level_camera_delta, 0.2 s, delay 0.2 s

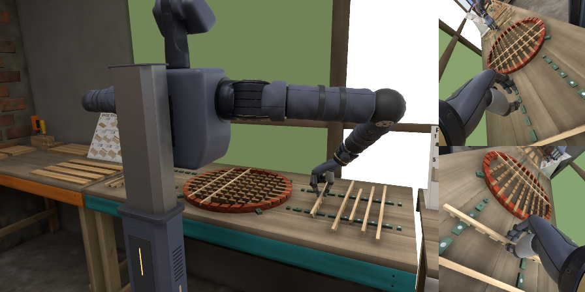R 362 454 1080, 0 100 0, -87 0 50, 4, tips 15 37 124, 25 56 126, 7 56 125, -10 40 62, -20 38 55. L -264 356 1478, 0 100 0, -86 0 50, 24, tips 14 -27 124, 24 -66 126, 6 -66 125, -9 -40 66, -22 -39 59. Base. Camera 1269, -1 23 97, 100 4 0

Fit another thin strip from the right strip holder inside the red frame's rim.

R449451530500500500497t502518493i498491497m499492497r500500500l500500500 L500500500500500500501t500500500i500499500m500500500r500500500l500500500 B500500500
